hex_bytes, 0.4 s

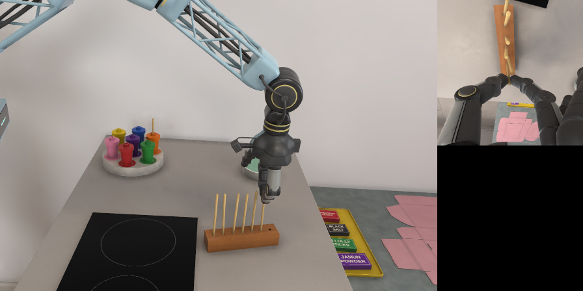R 155 528 858, -1 100 8, -14 -8 99, 2, tips 0 -16 176, 30 121 160, 0 9 178, -30 119 162. Camera 687, 3 43 90, 100 -7 0

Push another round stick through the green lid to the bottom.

80283954F800800800FFF8008177F980078B8458007EF7FE80076A85C
